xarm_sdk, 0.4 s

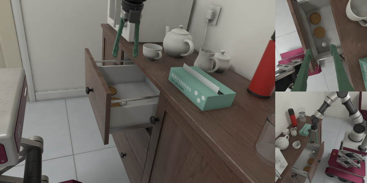R 487 239 873, 2 21 -98, 100 -9 0, 60. Camera 242 -422 1117, 37 78 -50, 92 -37 12
arm.set_servo_cartesian([486.7, 238.6, 872.8, 179.9, -12.1, 85.0])
arm.set_gripper_position(529)

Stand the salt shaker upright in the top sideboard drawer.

arm.set_servo_cartesian([485.4, 239.1, 887.9, 180.1, -12.1, 85.0])
